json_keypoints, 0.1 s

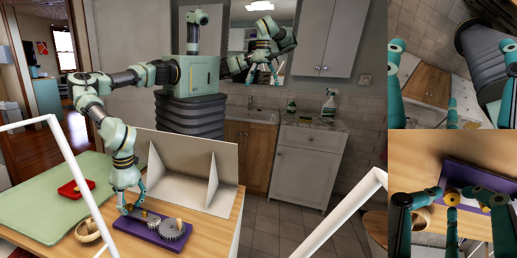R 393 -544 64, 0 0 -100, 96 29 0, 36, tips 0 -26 146, 22 13 146, -23 13 147. L 359 134 405, 0 0 -100, 0 -100 0, 142, tips 0 82 147, 71 -41 147, -71 -41 147. Base. Camera 941 -725 526, -73 59 -34, 62 78 2
{"right": {"points": [392.5, -544.7, 183.7, 366.3, -552.4, 63.6, 419.6, -536.2, 63.9], "thumb": [0.0, -26.2, 146.2], "index": [22.1, 12.8, 146.1], "middle": [-22.5, 12.6, 146.6]}, "left": {"points": [359.1, 133.8, 525.5, 358.9, 52.9, 405.4, 359.0, 215.0, 405.6], "thumb": [0.0, 82.0, 146.6], "index": [71.1, -41.0, 146.5], "middle": [-71.1, -41.0, 146.5]}, "base": [0.0, 0.0, 0.000]}

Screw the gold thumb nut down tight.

{"right": {"points": [392.8, -544.9, 184.0, 365.8, -559.3, 63.8, 420.4, -529.1, 64.1], "thumb": [0.0, -29.5, 146.3], "index": [25.1, 14.7, 146.1], "middle": [-25.3, 14.4, 146.6]}, "left": {"points": [359.2, 133.7, 525.5, 359.0, 52.8, 405.4, 359.0, 214.9, 405.6]}, "base": [-0.1, 0.0, 0.000]}
